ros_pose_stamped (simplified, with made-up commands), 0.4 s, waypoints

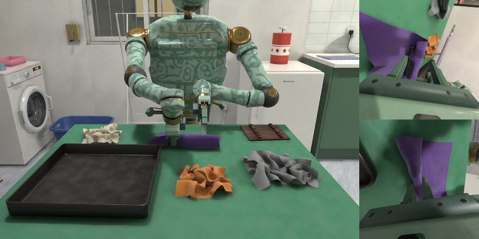R 507 -35 31, -44 -3 -90, -90 -3 44, 15. L 468 81 69, 87 2 -50, 50 2 87, 58. Base. Camera 1461 57 479, -93 -7 -36, -7 100 -1
right_pose: {position: {x: 0.5073, y: -0.0346, z: 0.0306}, orientation: {x: 0.700, y: -0.676, z: -0.155, w: 0.168}}
right_gripper: {position: 0.0154}
left_pose: {position: {x: 0.4678, y: 0.0809, z: 0.0694}, orientation: {x: 0.604, y: 0.621, z: 0.356, w: 0.351}}
left_gripper: {position: 0.0578}
base: {forward: 0.0000, left: 0.0000, turn_left: 0.000}

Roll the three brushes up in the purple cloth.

right_pose: {position: {x: 0.5073, y: -0.0345, z: 0.0307}, orientation: {x: 0.700, y: -0.677, z: -0.155, w: 0.167}}
right_gripper: {position: 0.0119}
left_pose: {position: {x: 0.4430, y: 0.0877, z: 0.0819}, orientation: {x: 0.630, y: 0.652, z: 0.300, w: 0.296}}
left_gripper: {position: 0.0608}
base: {forward: 0.0000, left: 0.0001, turn_left: 0.000}
